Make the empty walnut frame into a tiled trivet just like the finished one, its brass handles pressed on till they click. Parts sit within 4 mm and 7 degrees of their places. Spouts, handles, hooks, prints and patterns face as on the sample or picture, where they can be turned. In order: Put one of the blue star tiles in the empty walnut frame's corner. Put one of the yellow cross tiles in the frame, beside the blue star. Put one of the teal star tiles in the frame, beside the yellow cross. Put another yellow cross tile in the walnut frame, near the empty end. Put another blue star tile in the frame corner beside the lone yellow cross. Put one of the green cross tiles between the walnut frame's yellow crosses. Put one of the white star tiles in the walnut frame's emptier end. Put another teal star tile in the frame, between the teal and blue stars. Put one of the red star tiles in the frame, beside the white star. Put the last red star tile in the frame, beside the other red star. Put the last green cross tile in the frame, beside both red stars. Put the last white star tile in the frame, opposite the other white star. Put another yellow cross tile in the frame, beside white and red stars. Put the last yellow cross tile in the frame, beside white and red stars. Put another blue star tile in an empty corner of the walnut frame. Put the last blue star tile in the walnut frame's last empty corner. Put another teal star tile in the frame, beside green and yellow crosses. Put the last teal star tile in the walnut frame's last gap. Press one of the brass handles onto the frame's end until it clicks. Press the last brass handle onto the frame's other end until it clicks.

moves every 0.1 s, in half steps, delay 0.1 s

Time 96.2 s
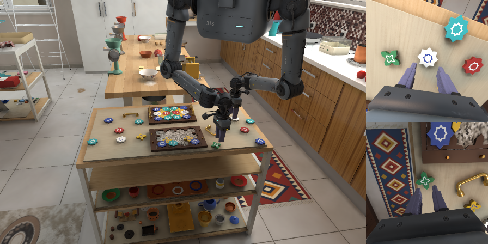C531 R552682514500600500468500595028e486606566 L579684581500600500527500404052e621606510

hold
hold
R500498500500498500500
hold
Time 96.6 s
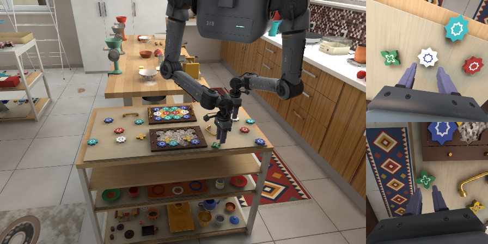C531 R552684514500600500468500595028e486606564 L578684581500600500527500404052e621606509

R500500500
R500502500
R500510500
R500518500
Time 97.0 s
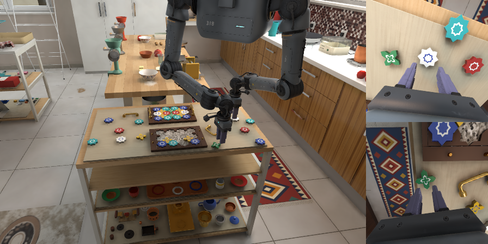C531 R552684514500600500467500594028e486606564 L578684581500600500527500404052e621606509

R500522500
R500522500
R500516500
R500510500500500500482
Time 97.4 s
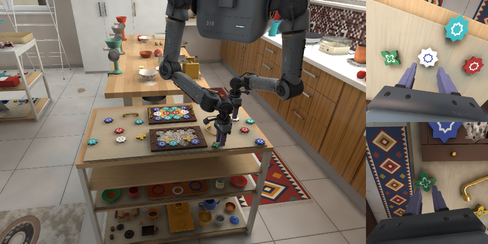C531 R552689514500600500467500594028e485606561 L578684581500600500527500404052e621606509

hold
R499502501
hold
hold
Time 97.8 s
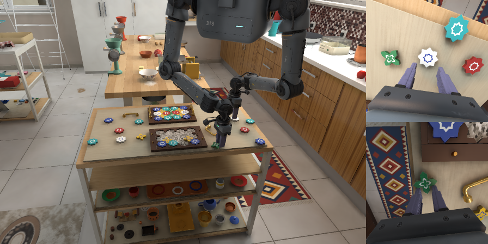C531 R552690515500600500467500594020e485605560 L578684581500600500527500404052e621606509

hold
R500498500
R500486500
R497470500500498500500
R480458504500486500500
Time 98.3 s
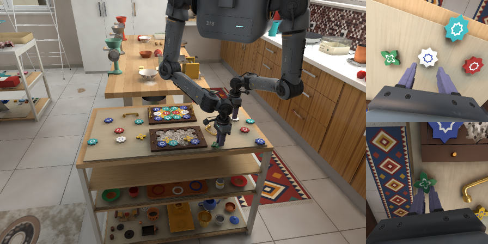C531 R552689515500600500467500594015e485606561 L578684581500600500527500404052e621606509

R459454508500472500500
R438470513500460500500
R426490515500450500500
R421498514500446500500
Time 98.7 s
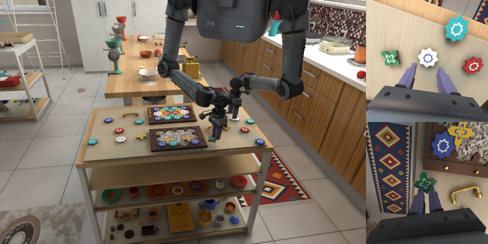C531 R544680517500600500450500586015e481605568 L579684581500600500527500404052e621606509

R424500514500446500500
R426500515501446501500
R426502515501446501500
R426502515500446500500
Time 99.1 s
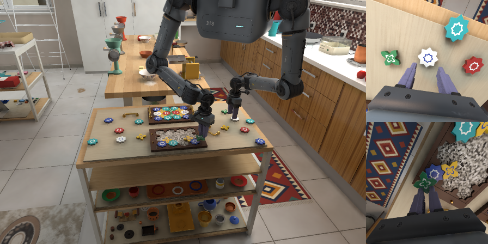C531 R527680520500600500419500559015e466601567 L578684581500600500527500404052e621606509

R426500515500446500500
R426500515500446500500
R427500514501446499500
R428502515501448499500
